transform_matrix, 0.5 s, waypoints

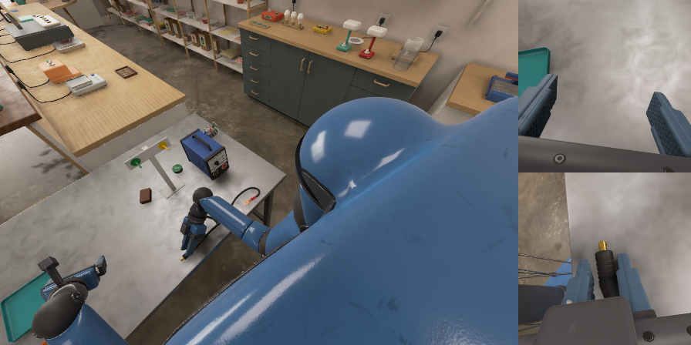R 420 -16 832, -22 72 -66, 95 0 -31, 28. L 549 225 976, 74 2 -67, -24 -93 -29, 94. Base. Camera 79 -54 1618, 39 -44 -81, -75 -66 0
right matrix: 0.220 0.951 -0.216 0.420 0.697 0.001 0.717 -0.016 0.683 -0.308 -0.663 0.832; gripper: 0.028
left matrix: 0.625 -0.236 0.744 0.549 -0.372 -0.928 0.019 0.225 0.686 -0.289 -0.668 0.976; gripper: 0.094
base: 0.000 0.000 0.000

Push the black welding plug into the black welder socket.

right matrix: 0.227 0.951 -0.208 0.418 0.695 -0.009 0.719 -0.010 0.683 -0.308 -0.663 0.825; gripper: 0.000
base: 0.000 -0.001 0.000
